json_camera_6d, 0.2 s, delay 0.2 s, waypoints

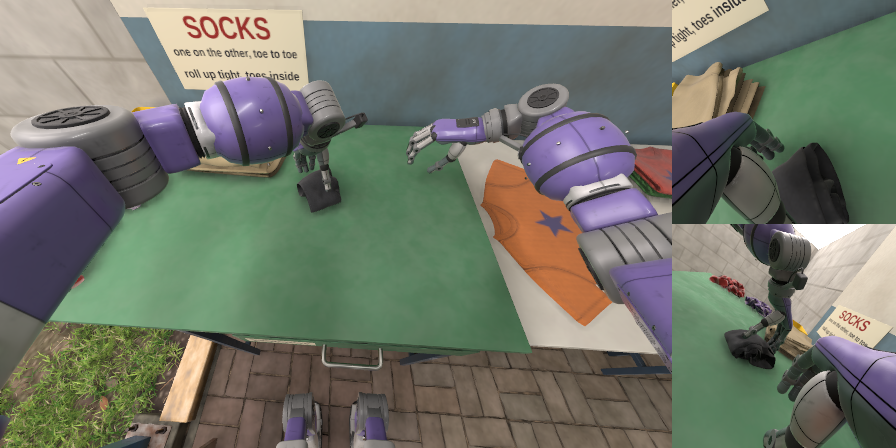R 211 -148 548, -36 46 82, -90 -40 -17, 41, tips 15 19 124, 21 75 125, 4 75 125, -13 76 122. L -47 -126 590, 8 68 73, 48 61 -63, 96, tips 15 9 124, 21 -103 125, 4 -103 125, -13 -104 122. Base. Head 0 55. Camera 1276, 0 -57 -82
{"right": {"position": [0.211, -0.148, 0.548], "rotation": [-0.244, 0.797, -0.552, -0.901, -0.397, -0.175], "gripper": 0.041, "thumb": [0.015, 0.019, 0.124], "index": [0.021, 0.075, 0.125], "middle": [0.004, 0.075, 0.125], "ring": [-0.013, 0.076, 0.122]}, "left": {"position": [-0.047, -0.126, 0.590], "rotation": [0.873, -0.402, 0.276, 0.480, 0.610, -0.630], "gripper": 0.096, "thumb": [0.015, 0.009, 0.124], "index": [0.021, -0.103, 0.125], "middle": [0.004, -0.103, 0.125], "ring": [-0.013, -0.104, 0.122]}, "base": [0.000, 0.000, 0.000], "head": [-0.001, 0.961]}

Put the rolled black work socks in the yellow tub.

{"right": {"position": [0.210, -0.148, 0.548], "rotation": [-0.253, 0.795, -0.551, -0.899, -0.404, -0.170], "gripper": 0.041, "thumb": [0.015, 0.019, 0.124], "index": [0.021, 0.074, 0.125], "middle": [0.004, 0.074, 0.125], "ring": [-0.013, 0.075, 0.122]}, "left": {"position": [-0.047, -0.118, 0.600], "rotation": [0.873, -0.404, 0.273, 0.478, 0.606, -0.635], "gripper": 0.096, "thumb": [0.015, 0.010, 0.124], "index": [0.021, -0.103, 0.125], "middle": [0.004, -0.103, 0.125], "ring": [-0.013, -0.104, 0.122]}, "base": [0.000, 0.000, -0.001], "head": [-0.001, 0.961]}
